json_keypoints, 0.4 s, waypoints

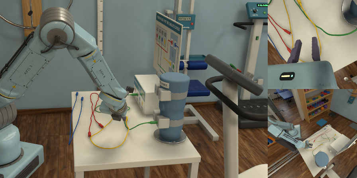R 343 -380 93, 63 -2 -77, -5 -100 -1, 31. Base. Camera -817 -719 673, 91 23 -35, 26 -96 4
{"arm": {"points": [267.4, -376.8, 186.2, 344.7, -354.2, 93.6, 342.0, -405.3, 93.0]}, "base": [0.0, 0.0, 0.000]}

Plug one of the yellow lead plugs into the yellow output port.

{"arm": {"points": [371.5, -391.2, 156.3, 452.1, -349.2, 73.8, 461.3, -399.6, 73.1]}}
